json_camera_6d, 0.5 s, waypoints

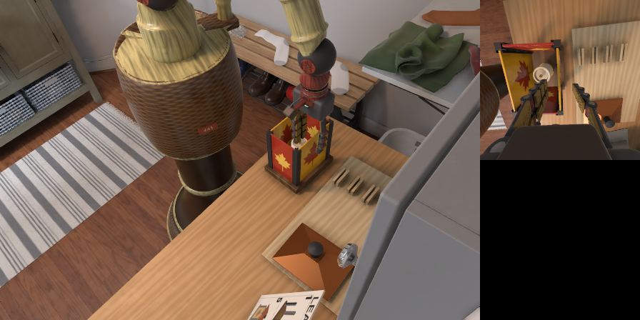R 192 -53 1013, 10 61 78, 68 53 -50, 56. Camera 956, -10 -62 -78
{"arm": {"position": [0.192, -0.053, 1.013], "rotation": [0.723, -0.584, 0.369, 0.684, 0.532, -0.499], "gripper": 0.056}}

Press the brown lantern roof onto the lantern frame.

{"arm": {"position": [0.188, -0.064, 0.983], "rotation": [0.740, -0.574, 0.350, 0.664, 0.540, -0.518], "gripper": 0.056}}
